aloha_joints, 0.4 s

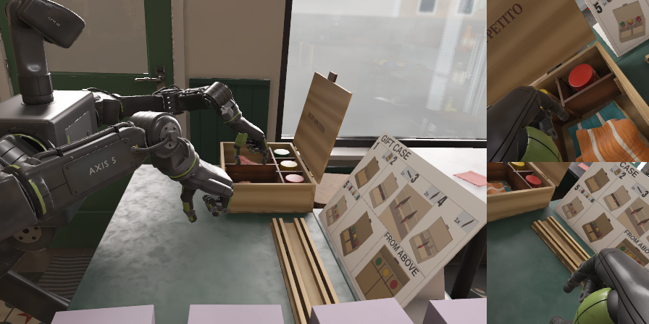R joints 135 74 -117 127 100 -59 31, 392 -218 984, -8 16 -98, 91 42 0, 19, tips 15 23 124, 15 71 126, 6 44 74, -10 41 66, -22 39 59. L joints 82 48 -70 111 57 -87 63, 524 194 924, 0 -3 -100, -100 -9 0, 42, tips 15 -8 124, 15 -88 125, 6 -44 74, -10 -40 66, -21 -39 60. Torso joints 308. Base. Camera 405 -832 1347, 9 92 -38, 100 -8 4
[1.431, 0.846, -1.217, 1.930, 0.996, -1.523, 1.100, 0.44, 0.015, -0.008, 0.124, 0.015, -0.088, 0.125, 0.006, -0.044, 0.074, -0.010, -0.040, 0.066, -0.021, -0.039, 0.060, 2.356, 1.295, -2.038, 2.210, 1.753, -1.038, 0.546, 0.20, 0.015, 0.023, 0.124, 0.015, 0.071, 0.126, 0.006, 0.044, 0.074, -0.010, 0.041, 0.066, -0.022, 0.039, 0.059, 0.308, 0.000, 0.000, 0.000]

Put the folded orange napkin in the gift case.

[1.405, 0.779, -1.203, 1.905, 0.988, -1.491, 1.149, 0.32, 0.015, -0.017, 0.124, 0.015, -0.078, 0.126, 0.006, -0.044, 0.074, -0.010, -0.040, 0.066, -0.021, -0.039, 0.059, 2.356, 1.295, -2.038, 2.210, 1.753, -1.037, 0.546, 0.20, 0.015, 0.022, 0.124, 0.015, 0.070, 0.126, 0.006, 0.044, 0.074, -0.010, 0.040, 0.066, -0.021, 0.039, 0.059, 0.308, 0.000, 0.000, 0.000]
